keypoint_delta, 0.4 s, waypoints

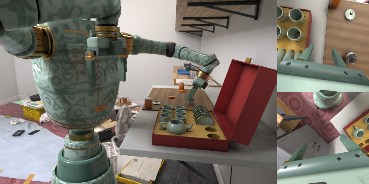R -88 102 591, 0 100 0, 63 0 78, 110. L 271 271 1031, -42 90 9, 28 3 96, 62. Base. Camera 362, 0 23 97, 100 -1 0

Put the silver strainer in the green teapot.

R500500500500500500500500500 L544512633497501497513506494 B500500500
